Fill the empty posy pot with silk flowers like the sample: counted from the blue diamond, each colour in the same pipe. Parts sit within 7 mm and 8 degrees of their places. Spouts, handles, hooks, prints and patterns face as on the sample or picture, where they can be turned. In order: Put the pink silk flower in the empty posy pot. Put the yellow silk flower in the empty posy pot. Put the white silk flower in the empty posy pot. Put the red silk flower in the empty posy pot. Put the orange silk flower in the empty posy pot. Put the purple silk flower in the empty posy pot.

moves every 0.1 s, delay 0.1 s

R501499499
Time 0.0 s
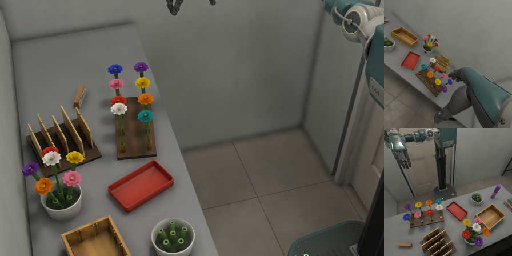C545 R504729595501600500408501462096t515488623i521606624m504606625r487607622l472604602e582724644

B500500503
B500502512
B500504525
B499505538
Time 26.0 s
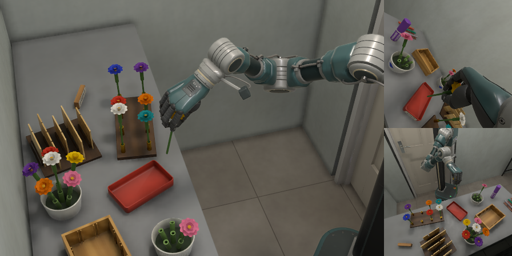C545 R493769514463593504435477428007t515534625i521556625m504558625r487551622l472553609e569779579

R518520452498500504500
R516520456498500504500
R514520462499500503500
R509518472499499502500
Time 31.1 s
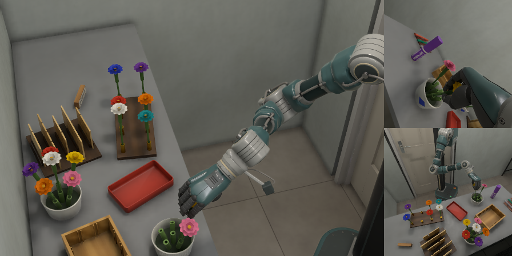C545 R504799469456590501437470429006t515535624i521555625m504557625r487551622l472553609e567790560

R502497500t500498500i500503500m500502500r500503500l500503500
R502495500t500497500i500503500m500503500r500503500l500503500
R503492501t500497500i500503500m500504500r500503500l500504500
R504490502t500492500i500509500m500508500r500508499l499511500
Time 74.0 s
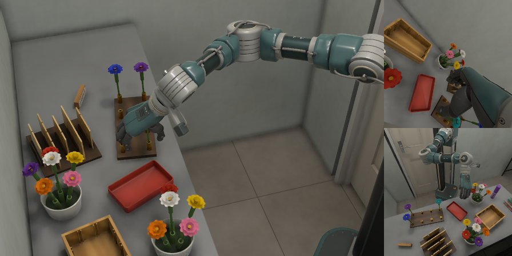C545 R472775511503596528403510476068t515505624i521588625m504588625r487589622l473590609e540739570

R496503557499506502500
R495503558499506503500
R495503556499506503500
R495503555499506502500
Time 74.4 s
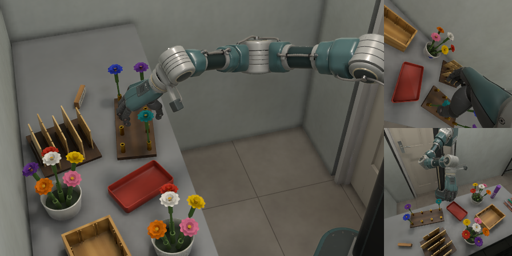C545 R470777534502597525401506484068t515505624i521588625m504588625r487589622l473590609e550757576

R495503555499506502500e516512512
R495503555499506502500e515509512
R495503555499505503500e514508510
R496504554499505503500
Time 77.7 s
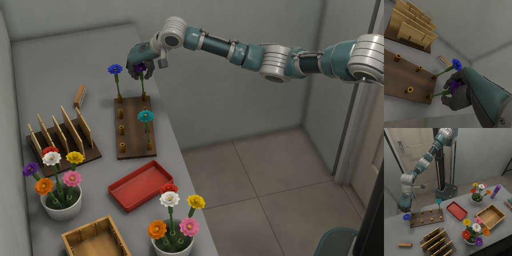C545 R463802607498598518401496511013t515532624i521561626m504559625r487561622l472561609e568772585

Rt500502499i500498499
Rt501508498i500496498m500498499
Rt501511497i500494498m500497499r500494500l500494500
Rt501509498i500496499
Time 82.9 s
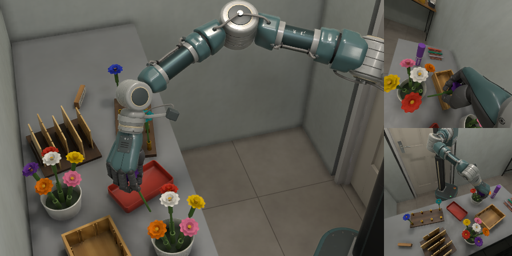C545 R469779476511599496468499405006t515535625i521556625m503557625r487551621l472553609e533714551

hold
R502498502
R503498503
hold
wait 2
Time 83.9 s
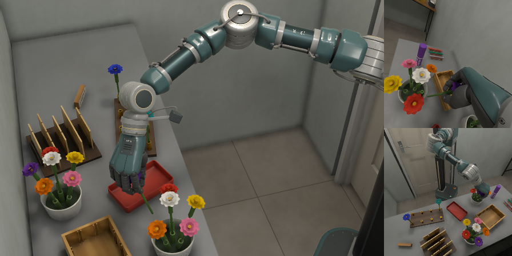C545 R472780475510599495468499405006t515535625i521556625m503557625r487551621l472553609e533714553

R514509490500500501500
R510509493500500501500
R505508496
R502506498
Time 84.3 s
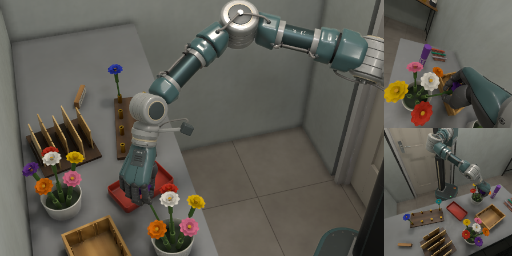C545 R477785470508600496468499405006t515535625i521556625m503557625r487551621l472553609e533714553

R501506499
R501506499
R500505500
R500504500
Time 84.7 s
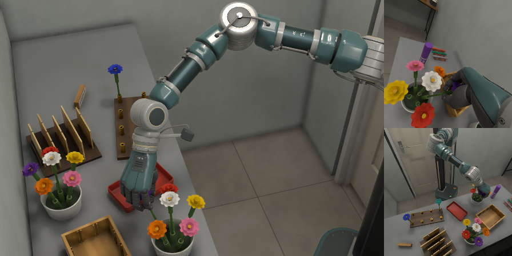C545 R477788469508600496468498405006t515535625i521556625m503557625r487551621l472553609e533714551

R501505500
R502505499
R503505499
R504504500
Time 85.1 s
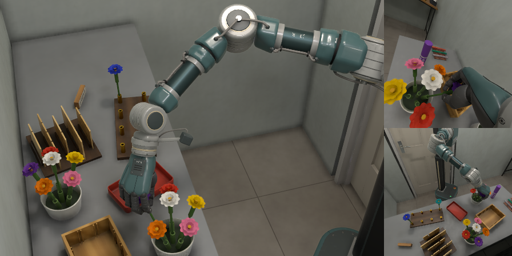C545 R476791469508600496468498405006t515535625i521556625m503557625r487551621l472553609e533715549

hold
hold
hold
R505503501
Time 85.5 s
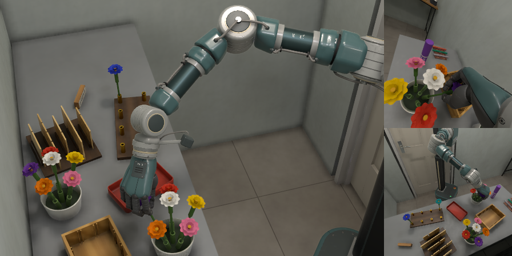C545 R476792469508600496468498405006t515535625i521556625m503557625r487551621l472553609e532715549

R507507501
R507511501
R506511500
R505509499
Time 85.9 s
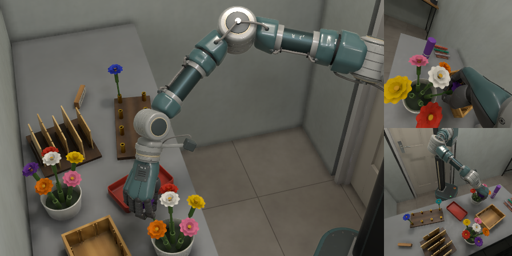C545 R478796469508600496468498405006t515535625i521556625m503557625r487551621l472553609e532716549

R505506500
hold
R503500501
hold
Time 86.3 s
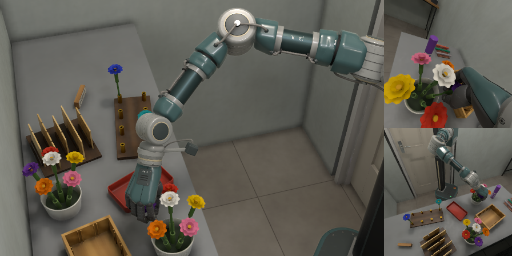C545 R479798469508600495468498405006t515535625i521556625m503557625r487551621l472553609e532717549

hold
Rt500501500m500499500
R502498501t500501500m500499500
R502497501t500499500i500501500m500501500r500501500
R501496501t500498500i500502500m500502500r500502500l500502500
R501493501t500498500i500503500m500503500r500503500l500503500
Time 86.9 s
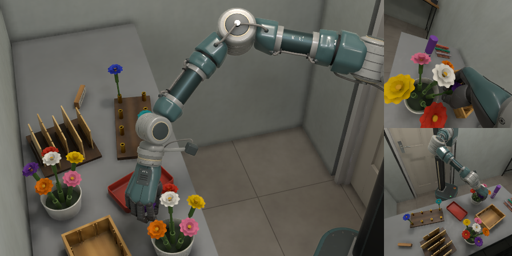C545 R479798468508600496468498405007t515534625i521556625m503557626r487552621l472553609e532717549

R500490501t500497500i500503500m500503500r500503500l500504500
R499488502t500495500i500506500m500506500r500508500l500507500
R498486502500501500500t500490500i500511501m500511500r500511500l499513500
R498483502t500486500i500516501m500515500r500515500l499518500
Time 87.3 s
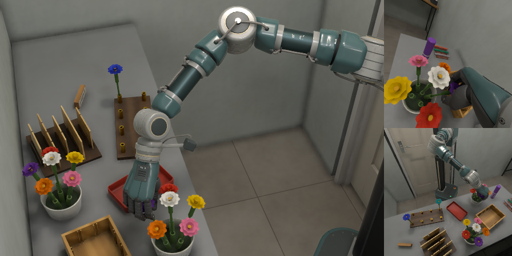C545 R478794469508600496468498405016t515530625i521561625m503562626r487558621l472559609e532716549

R497480502t500483500i500518501m501516500r501517501l499518501
R497475503t500482500i500518500m501518500r500520501l500521500
R498470504i500514499m500514499l501515500
R502462505t500492499r500513500l502509499
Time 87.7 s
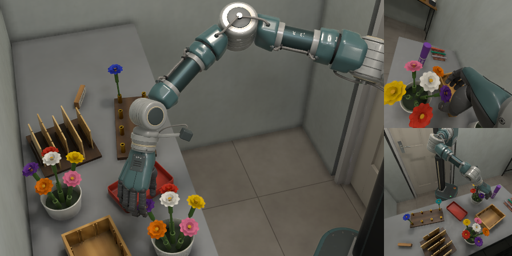C545 R475785469508600495467498406057t515510625i521582626m504583626r488579622l471584610e533714551

R507457506m500503500
R512459507l501502499
R515465507
R514473506l500501500
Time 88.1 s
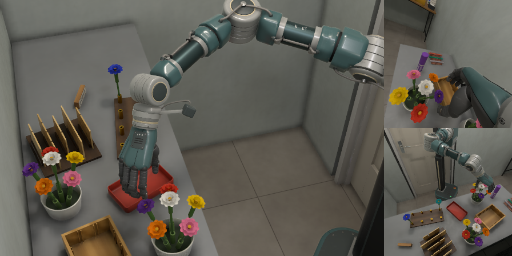C545 R478769472507600495467498406067t515506624i521588625m504588625r488588622l473589609e535713557

R511481505l500501500
R507491503
hold
hold
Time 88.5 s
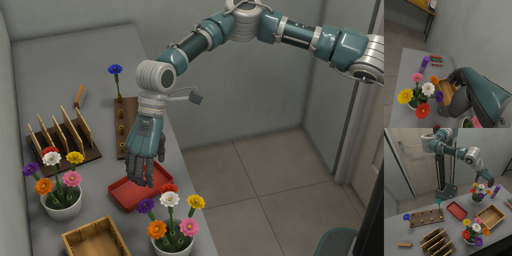C545 R481762473508600495467498406068t515505624i521588625m504588626r488589622l473591609e536715562

hold
hold
hold
hold
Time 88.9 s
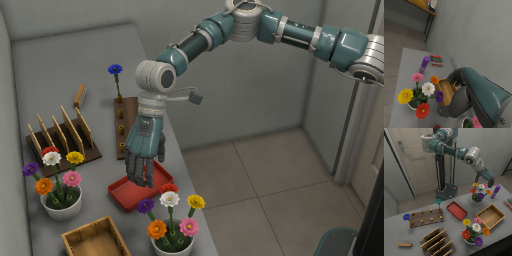C545 R481762473508600496467498406068t515505624i521588625m504588626r488589622l473591609e536715561

hold
hold
hold
hold
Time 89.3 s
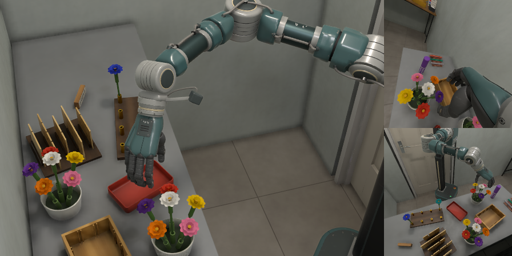C545 R481762473508600496467498406068t515505624i521588625m504588626r488589622l473591609e536715561

done
